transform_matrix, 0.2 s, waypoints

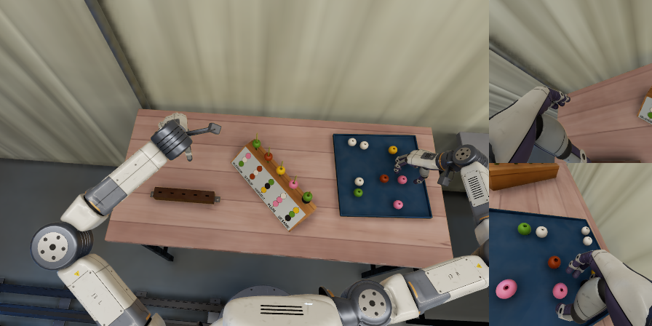R 408 -627 61, -14 6 -99, 85 53 -9, 54, tips 15 12 125, 24 82 126, 6 82 125, -10 40 66, -22 39 59. L 615 91 306, 0 0 -100, -100 0 0, 96, tips 15 12 123, 21 -106 124, 4 -106 125, -13 -107 122, -28 -104 102. Base. Camera 128 25 1151, 40 -9 -91, -25 -97 -2
right matrix: -0.515 0.846 -0.140 0.408 0.848 0.526 0.058 -0.627 0.123 -0.089 -0.988 0.061; gripper: 0.054; thumb: 0.015 0.012 0.125; index: 0.024 0.082 0.126; middle: 0.006 0.082 0.125; ring: -0.010 0.040 0.066; little: -0.022 0.039 0.059
left matrix: 0.000 -1.000 0.000 0.615 -1.000 0.000 0.000 0.091 0.000 0.000 -1.000 0.306; gripper: 0.096; thumb: 0.015 0.012 0.123; index: 0.021 -0.106 0.124; middle: 0.004 -0.106 0.125; ring: -0.013 -0.107 0.122; little: -0.028 -0.104 0.102
base: 0.000 0.000 0.000

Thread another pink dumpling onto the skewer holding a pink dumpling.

right matrix: -0.514 0.846 -0.140 0.408 0.849 0.525 0.056 -0.627 0.121 -0.090 -0.989 0.058; gripper: 0.053; thumb: 0.015 0.015 0.125; index: 0.024 0.079 0.126; middle: 0.006 0.079 0.125; little: -0.021 0.039 0.058
